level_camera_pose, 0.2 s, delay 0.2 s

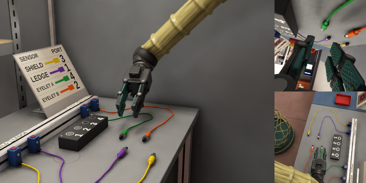R -27 299 862, -24 47 -85, 96 -1 -27, 33. Camera 375, 0 28 96, 100 0 0
R493575466476547415596499473033

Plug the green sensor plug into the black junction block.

R493576464
